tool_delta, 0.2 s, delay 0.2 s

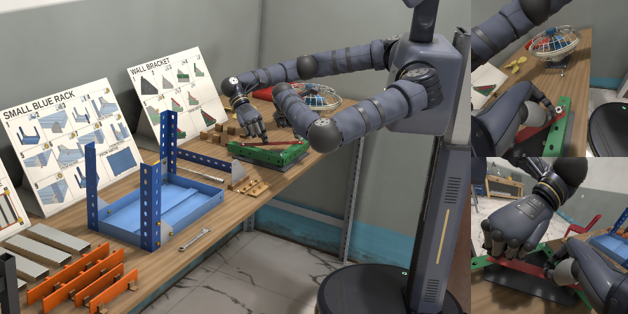R 139 776 1975, 46 87 -16, 16 -26 -95, 0, tips 15 39 124, 17 51 125, 6 44 68, -10 41 61, -21 40 55. L 244 762 2010, 33 94 8, 13 4 -99, 0, tips 15 -41 124, 16 -54 125, 6 -45 63, -10 -43 56, -22 -42 51. Base. Camera 1638, 2 39 92, 100 -5 0

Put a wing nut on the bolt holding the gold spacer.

R498499503500500500501t502519492i504481491m500500500r500500500l500500500 L499500505500500500500t502488495i502513495m500501500r500500500l501500500 B500500500
